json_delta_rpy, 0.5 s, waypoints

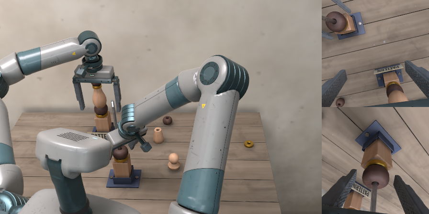R 523 135 140, 29 41 -87, -81 59 0, 82. L 630 250 236, 0 0 -100, -18 98 0, 128. Base. Camera -402 -395 1075, 76 30 -58, 33 -94 -5

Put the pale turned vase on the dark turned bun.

{"right": {"position": {"x": -6.8, "y": -68.5, "z": 20.3}, "rotation": {"roll": -0.3, "pitch": -0.4, "yaw": -0.3}}, "left": {"position": {"x": -0.1, "y": 0.0, "z": 0.6}, "rotation": {"roll": -0.1, "pitch": -0.1, "yaw": -0.5}}, "base": {"forward": -0.5, "left": -0.5, "turn_left": 0.0}}
